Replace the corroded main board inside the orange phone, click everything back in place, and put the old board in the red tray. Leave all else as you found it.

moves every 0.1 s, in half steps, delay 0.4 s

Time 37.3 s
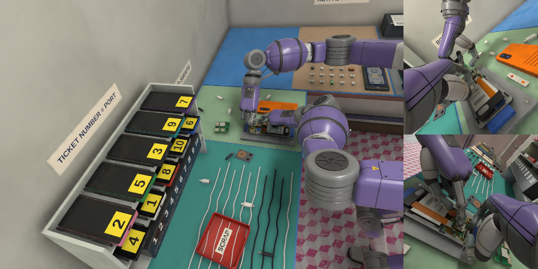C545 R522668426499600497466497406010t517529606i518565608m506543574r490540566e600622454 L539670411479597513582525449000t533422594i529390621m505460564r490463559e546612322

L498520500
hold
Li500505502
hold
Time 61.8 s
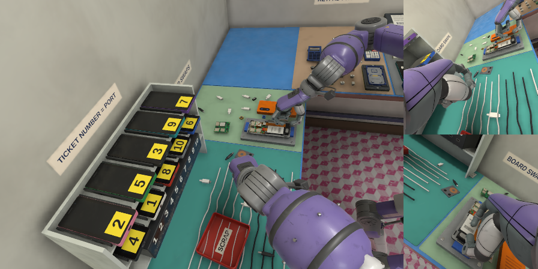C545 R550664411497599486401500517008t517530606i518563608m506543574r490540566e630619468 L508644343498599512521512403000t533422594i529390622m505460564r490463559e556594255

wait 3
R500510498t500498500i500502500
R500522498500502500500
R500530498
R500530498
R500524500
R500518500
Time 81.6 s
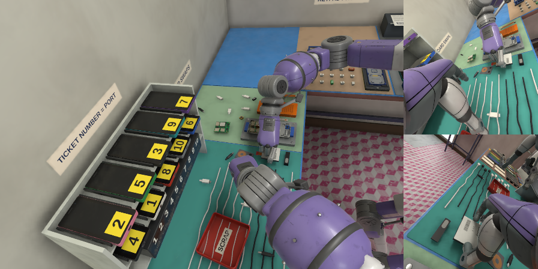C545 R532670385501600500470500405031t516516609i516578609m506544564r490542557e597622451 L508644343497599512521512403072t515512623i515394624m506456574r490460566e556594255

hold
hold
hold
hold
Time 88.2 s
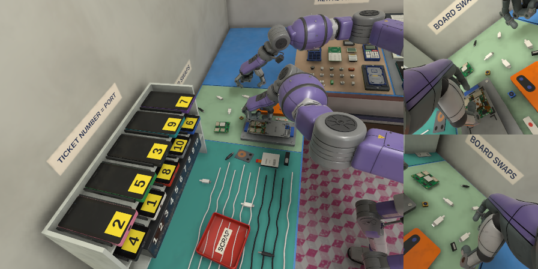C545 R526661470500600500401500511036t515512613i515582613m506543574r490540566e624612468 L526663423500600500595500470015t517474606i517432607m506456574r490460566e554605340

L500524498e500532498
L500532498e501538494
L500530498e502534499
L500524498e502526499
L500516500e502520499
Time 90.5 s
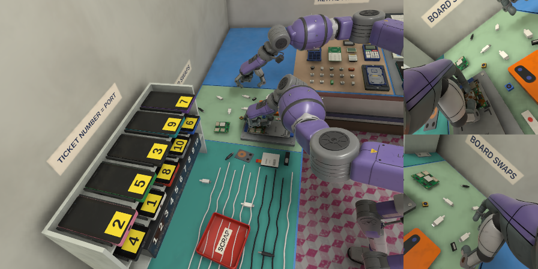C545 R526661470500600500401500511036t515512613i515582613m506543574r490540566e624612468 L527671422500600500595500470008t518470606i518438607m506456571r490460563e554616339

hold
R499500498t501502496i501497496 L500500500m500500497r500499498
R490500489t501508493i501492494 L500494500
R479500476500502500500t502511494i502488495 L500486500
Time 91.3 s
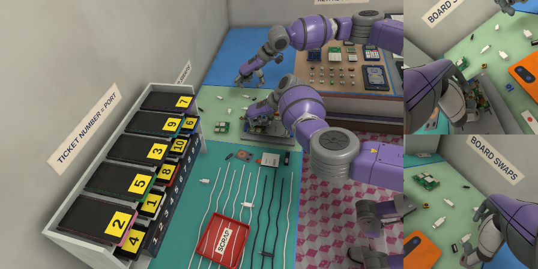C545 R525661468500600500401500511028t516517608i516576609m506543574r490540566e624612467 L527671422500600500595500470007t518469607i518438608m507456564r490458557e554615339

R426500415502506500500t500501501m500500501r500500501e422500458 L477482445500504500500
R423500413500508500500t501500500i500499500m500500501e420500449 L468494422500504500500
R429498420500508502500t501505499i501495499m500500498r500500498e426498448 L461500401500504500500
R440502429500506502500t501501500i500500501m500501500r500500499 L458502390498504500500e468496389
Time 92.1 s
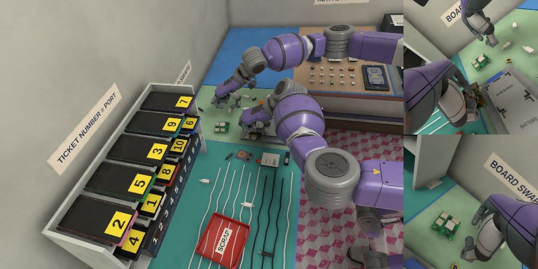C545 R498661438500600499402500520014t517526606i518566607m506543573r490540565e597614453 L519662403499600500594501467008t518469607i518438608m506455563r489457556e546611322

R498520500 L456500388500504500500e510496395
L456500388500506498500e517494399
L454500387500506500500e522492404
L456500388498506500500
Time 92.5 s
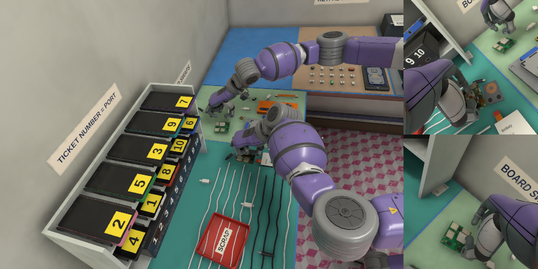C545 R493665432501600500402501521014t517526607i517567608m506544574r490540566e590615447 L511662383500600500593500463008t518469607i518438608m506455563r489457556e543611298

L456500388
L456498388500504500500
L458502390500504500500
L459500395500506500500e536492439
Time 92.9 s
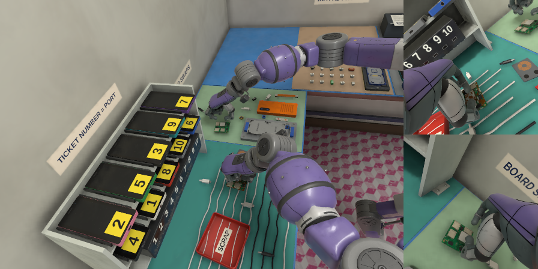C545 R493667432500600500402500521014t517526607i517568608m506544574r490540566e590616446 L501662357499600500591501459008t518469607i518438608m506455563r489457556e546609276

L464500413e527492457
L472502431500502500500e520494470
L486512464
L494516482
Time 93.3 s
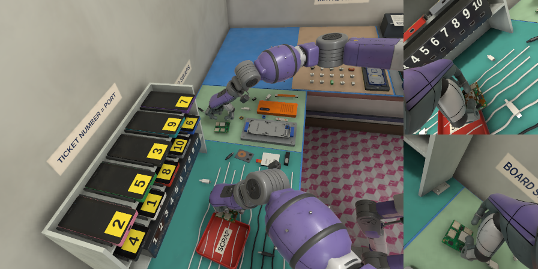C545 R493667432500600500402500521014t517526607i517568608m506544574r490540566e590616446 L492662334500600500590500456008t518469607i518438608m506455563r489457556e553609260

L499512496
hold
hold
L500500502500502500500
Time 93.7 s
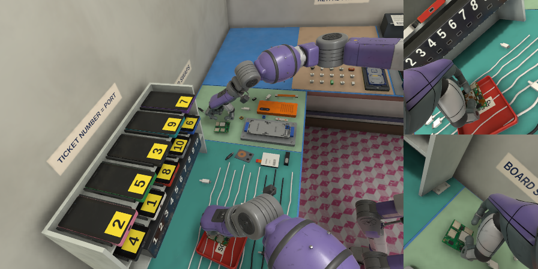C545 R493667432500600500402500521014t517526607i517568608m506544574r490540566e590616446 L487664322500600500589500454008t518469607i518438608m506455563r489457556e557608253

hold
hold
L500516500
L500534500
L500546500
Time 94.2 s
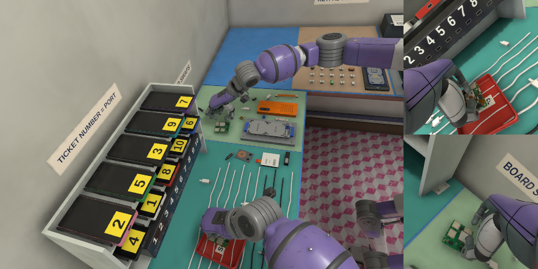C545 R493667432500600500402500521014t517526607i517568608m506544574r490540566e590616446 L487665321500600500589500454008t518469607i518438608m506455563r489457556e558609253

L500548500
L500538500
L500524500
hold
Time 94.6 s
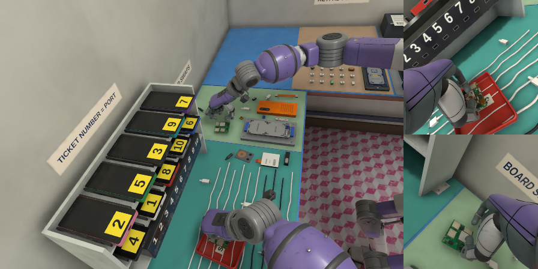C545 R493667432500600500402500521014t517526607i517568608m506544574r490540566e590616446 L487668321500600500589500454008t518469607i518438608m506455563r489457556e558610253

hold
L500502498
hold
R500502500 Lt500496498i501506498
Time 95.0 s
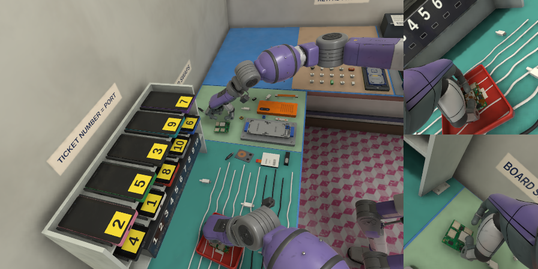C545 R493667432500600500402500521014t517526607i517568608m506544574r490540566e590616446 L487676321500600500589500454008t518469607i518438608m506455563r489457556e557614254

R502512500 Lt500498499i500502499
R502524499 L500504500t500501500i500499500
R502530499 Lt500502500
R500530498 L500502500t500503500i500498500
R500524500 L500490500t500503500i500497500
R500518500 L500474500t500501500
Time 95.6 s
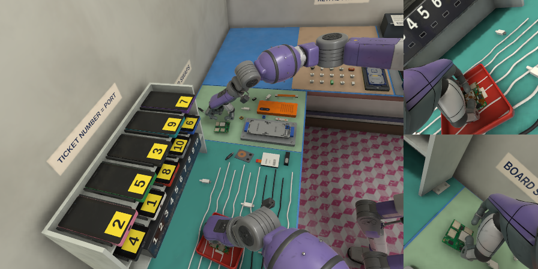C545 R493668432500600500402500521014t517526607i517568608m506544574r490540566e590617446 L487676321500600500589500454008t518469607i518438608m506455563r489457556e557614254

L500450500i500498500m500501503r500501502
L500436500m500500506r500501505e499470496
R500500500 L500438500m500501507r501502506
L500456502m500500506r501502506
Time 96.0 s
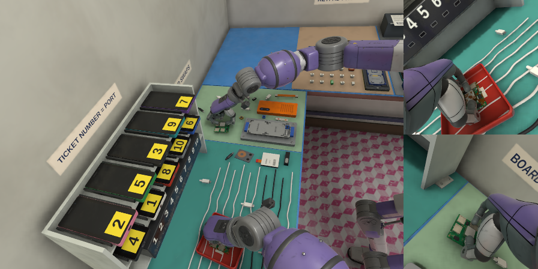C545 R493674432500600500402500521014t517526607i517568608m506544574r490540566e590620446 L487676321500600500589500454011t518472606i518436608m506455563r489457556e557614254

L500478500m500500505r500501505
hold
hold
Lr500500501
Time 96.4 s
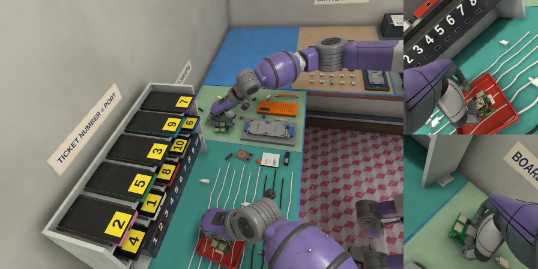C545 R493675432500600500402500521014t517526607i517568608m506544574r490540566e590620446 L487664321500600500589500454012t518472607i518434608m506456569r490459560e558609253

Rt500503500i500497500 Lm500500501
Rt500505500i500495500
R500502500
Ri500495500
Rt500499500i500495500
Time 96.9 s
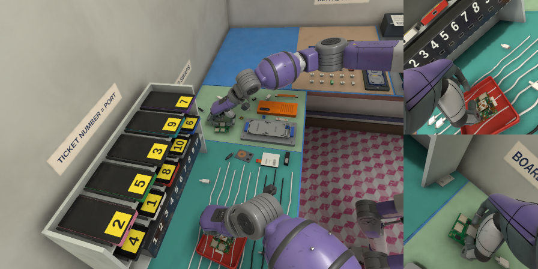C545 R493675432500600500402500521014t517526607i517568608m506544574r490540566e590620445 L487661321500600500589500454012t518472607i518434608m506456574r490460566e558608253

Rt500498500i500499500
Rt500501498i500499498m500500499r500500499
Rt501505498i501497498m500500497r500500497
Rt501506498i501496498
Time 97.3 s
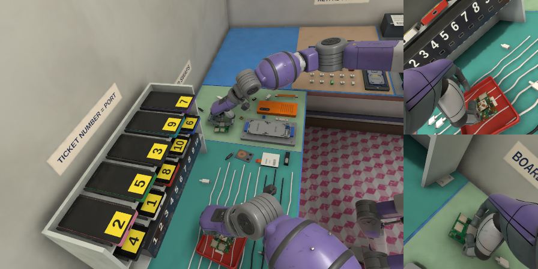C545 R493675432500600500402500521008t517530607i518563608m506544574r490540566e590620445 L487661321500600500589500454012t518472607i518434608m506456574r490460566e558608253

Rm500500497r500500497
Rt501506498i501494498m500500497r500500497
Rm500500497
Rm500500497r500500497
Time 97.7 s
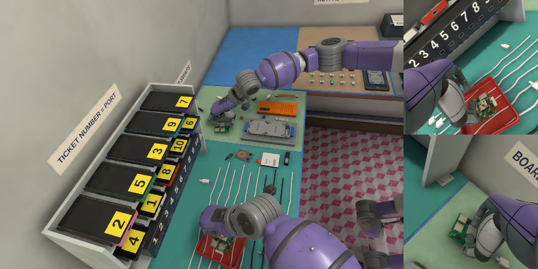C545 R493675432500600500402500521008t518530606i518562607m506544572r490540564e590620445 L487661321500600500589500454012t518472607i518434608m506456574r490460566e558608253

hold
Rm500500497r500501497
R500500502
R500492502i501493497m500500497r500501498
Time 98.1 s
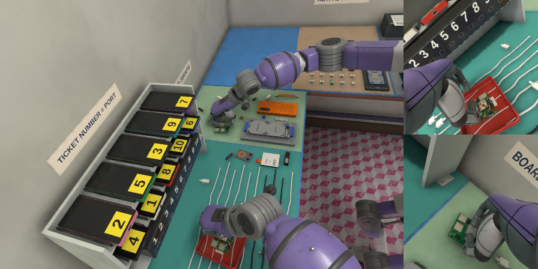C545 R493675432500600500402500521007t518531606i518562608m506544568r490540561e590620445 L487661321500600500589500454012t518472607i518434608m506456574r490460566e558608253

R500480500
R500458498
R507446498t500506497m500501499r500501499
R524452494500502500500
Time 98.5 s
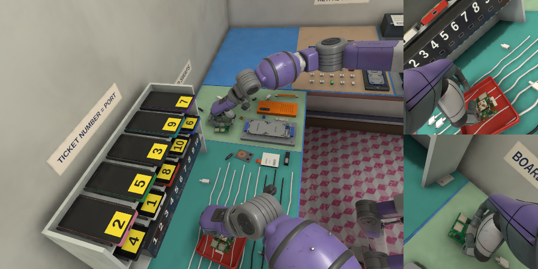C545 R493675432500600500402500521007t518531607i518562608m506544565r490541557e590620445 L487661321500600500589500454012t518472607i518434608m506456574r490460566e558608253

R546468489500504500500
R575484482500506500500e550490546
R597496475498508500500e563494551
R606500471498508500500e565498545
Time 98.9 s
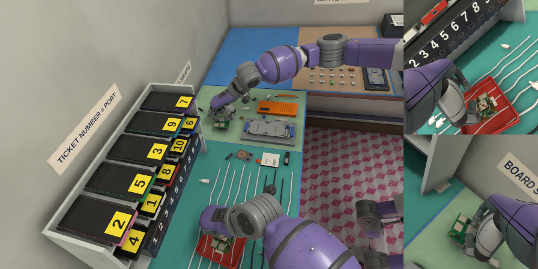C545 R494666432500600500402500521007t518531607i518562608m506545563r490542556e590617447 L487661321500600500589500454012t518472607i518434608m506456574r490460566e558608253

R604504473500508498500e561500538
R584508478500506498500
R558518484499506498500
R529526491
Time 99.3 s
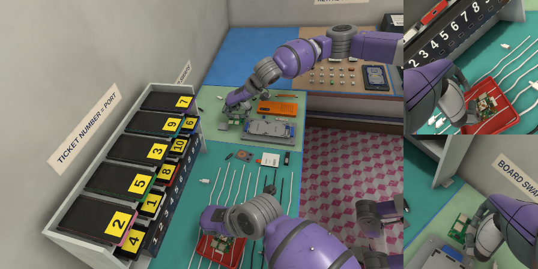C545 R510663428499600500403499526007t518531607i518562608m506545563r490542556e600615456 L487661321500600500589500454012t518472607i518434608m506456574r490460566e558608253

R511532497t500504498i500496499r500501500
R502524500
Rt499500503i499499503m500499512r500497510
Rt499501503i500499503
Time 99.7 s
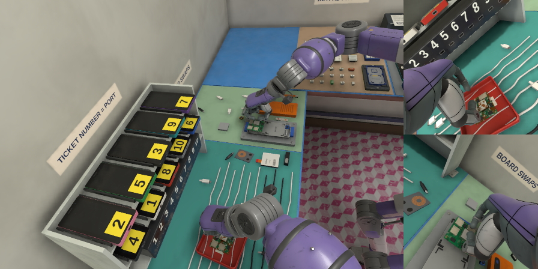C545 R526665424499600500405499531000t518535604i519556605m506545563r490542556e610616462 L487661321500600500589500454012t518472607i518434608m506456574r490460566e558608253

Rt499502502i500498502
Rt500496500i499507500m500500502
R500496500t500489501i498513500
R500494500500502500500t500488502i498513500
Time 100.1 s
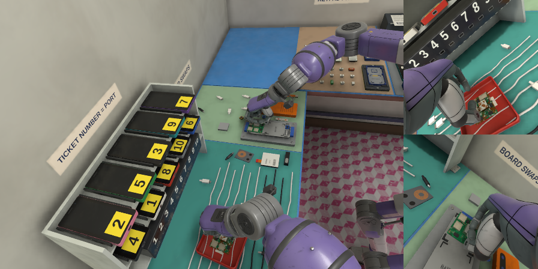C545 R527669424500600500405500531000t518538604i519554606m506544566r490542558e611618462 L487661321500600500589500454012t518472607i518434608m506456574r490460566e558608253

R498492501500504500500t500492502
R496492501500508500500t500497499
R494494500500510500500
R494496500500510500500
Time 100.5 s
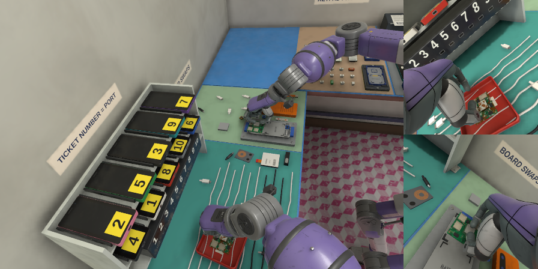C545 R527669423500600500405500531007t517531607i518563608m506543574r490540566e611618462 L487661321500600500589500454012t518472607i518434608m506456574r490460566e558608253

hold
hold
hold
R500508500
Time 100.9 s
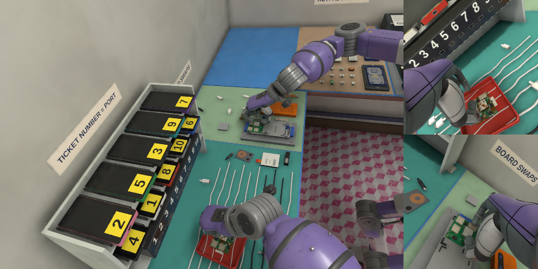C545 R526667424500600500407500536014t517526606i517568608m506543574r490540566e610618461 L487661321500600500589500454012t518472607i518434608m506456574r490460566e558608253

R500516500
R500520500
R500516500
hold
R500502500
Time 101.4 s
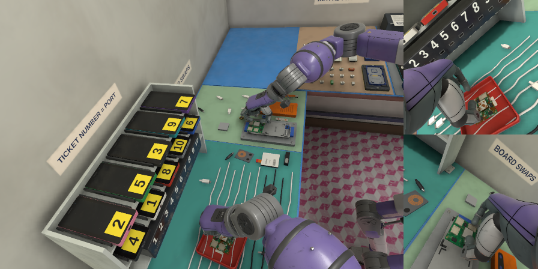C545 R525668424500600499407500538014t517526606i517568608m506543574r490540566e609618461 L487661321500600500589500454012t518472607i518434608m506456574r490460566e558608253

hold
hold
R500502500t500505500i501495500
hold
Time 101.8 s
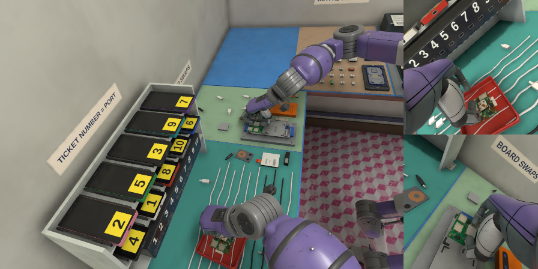C545 R525671424500600499407500537014t517526606i517568608m506543574r490540566e609619460 L487661321500600500589500454012t518472607i518434608m506456574r490460566e558608253

Ri500495500
Rt500497500i500495500
R500502500i501495500
Rt500500499i500499499
Rt500504499i500499498m500500498r500501498
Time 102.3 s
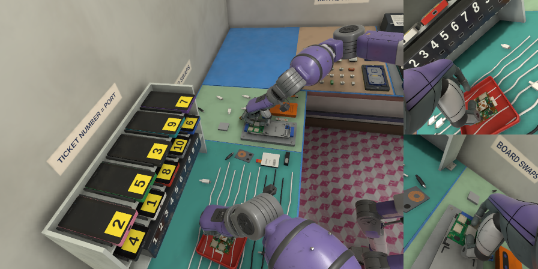C545 R525671424500600499407500537009t517529606i518564608m506543574r490540566e609619460 L487661321500600500589500454012t518472607i518434608m506456574r490460566e558608253

Rm500500497r500500497
Ri501496499m500500497r500500497
Rt500503499i501494498m500500497r500500497
Rm500500497r500500497
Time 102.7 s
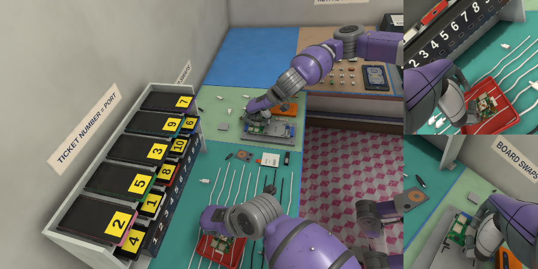C545 R525671424500600499407500538009t517527606i518560608m506543574r490540566e609619460 L487661321500600500589500454012t518472607i518434608m506456574r490460566e558608253

Rt500504498i501493497m500500497r500500497
hold
Rm500500497r500501498
hold
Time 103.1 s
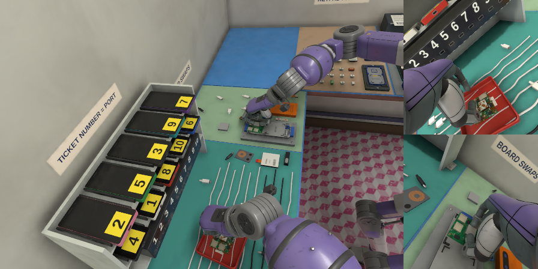C545 R525671424500600499407500537007t517530606i518562608m507543570r490540562e609619460 L487661321500600500589500454012t518472607i518434608m506456574r490460566e558608253

R500500500m500500497r500501498
R500496500502498500500
R502492499502494500500
R507490498500488500500m500501499r500501499
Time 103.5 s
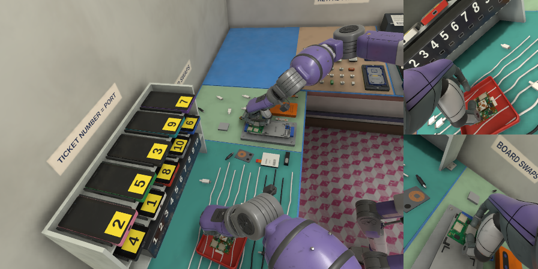C545 R525671424500600499407500537007t517531606i518562608m507543566r490541558e609619460 L487661321500600500589500454012t518472607i518434608m506456574r490460566e558608253

R509492498500488500500
hold
hold
hold
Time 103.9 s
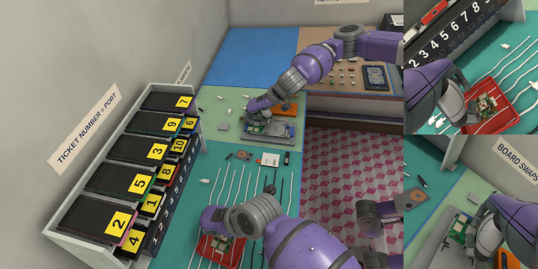C545 R526670423500600500406500535007t518531607i518562608m507543564r490541557e610619461 L487661321500600500589500454012t518472607i518434608m506456574r490460566e558608253

R500506502500494500500
R500510502500490500500
R500514502
R500510500
R500508500
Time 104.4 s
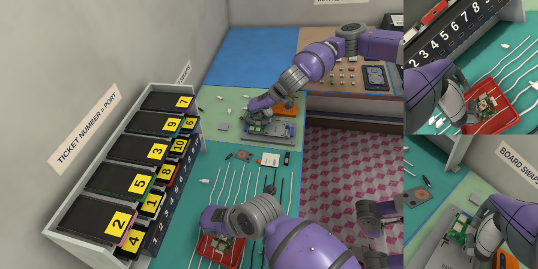C545 R527669423500600500405500531007t518531607i518561608m507544563r490542556e611618461 L487661321500600500589500454012t518472607i518434608m506456574r490460566e558608253

hold
hold
R502506499
hold
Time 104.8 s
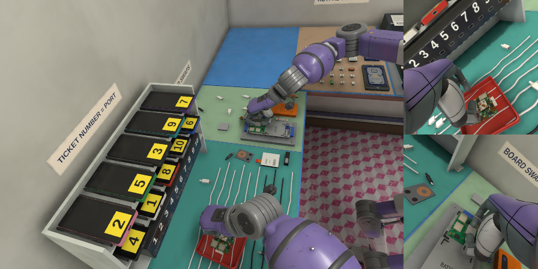C545 R527671424500600500404500526007t518531606i518562608m507544563r490542556e612619462 L487661321500600500589500454012t518472607i518434608m506456574r490460566e558608253

R502506499
hold
hold
Rt500502499i501496498
R502502500t500499500i500499500
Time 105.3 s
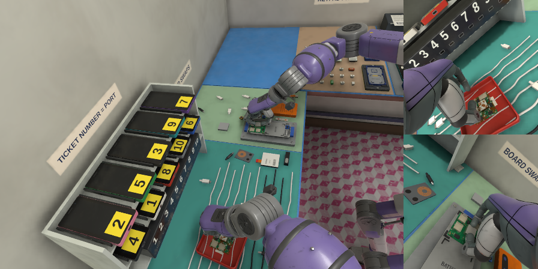C545 R527671423500600500404500526007t518531606i518562608m507544563r490542556e612619462 L487661321500600500589500454012t518472607i518434608m506456574r490460566e558608253

Ri500501500
R500500500t500498500i500502500
R500492498t500497500i500503500
R500484498
R500486500t500499500i500502500m500499504r500499504
Rt500501500m500500506r500499505
Rm500500506r500499505
Rm500500506r500499505
